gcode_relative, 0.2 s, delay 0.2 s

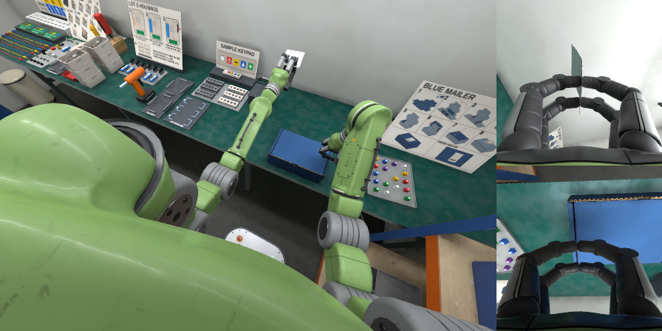R 557 -105 149, 18 0 -98, -2 100 0, 0, tips 18 -9 130, 18 5 130, -18 6 130, -18 -7 130. L 777 189 328, 98 -8 19, -19 3 98, 0, tips 18 8 129, 18 -4 128, -18 -5 129, -18 7 130. Base. Camera 92 30 723, 41 22 -88, 46 -89 0

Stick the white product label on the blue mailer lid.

T1 G91 G1 X-0.5 Y-0.4 Z0.2
T2 G91 G1 X-32.4 Y-15.9 Z-16.5 A-2.5 B4.5 C3.2 S0.0
